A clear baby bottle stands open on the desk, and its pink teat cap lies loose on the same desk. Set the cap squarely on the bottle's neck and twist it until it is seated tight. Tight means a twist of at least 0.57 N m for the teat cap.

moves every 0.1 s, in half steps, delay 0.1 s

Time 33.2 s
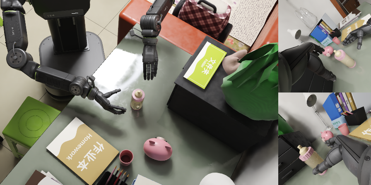C564 R511819390595521524524499403081t513489603i518589604m503589606r490591602l476587586e396812432 L537791416509595471505529596080t513509603i518412605m504412606r489412603l476414587e561772518

R473470494 L501498511
hold
hold
L499498501
R497498503
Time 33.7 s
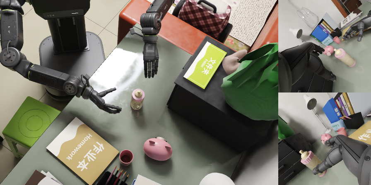C564 R506814388595521524525499403081t513489603i518589604m503589606r490591602l476587586e390807430 L538791417509595470503529596080t513509603i518412605m504412606r489412603l476414587e562773521

hold
hold
hold
hold
hold
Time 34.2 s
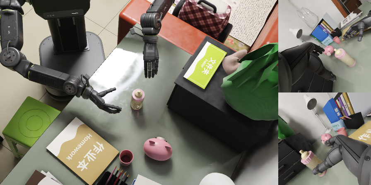C564 R506814389595521524525499403081t513489603i518589604m503589606r490591602l476587586e390807430 L538791417509595471503529596080t513509603i518412605m504412606r489412603l476414587e562773521

hold
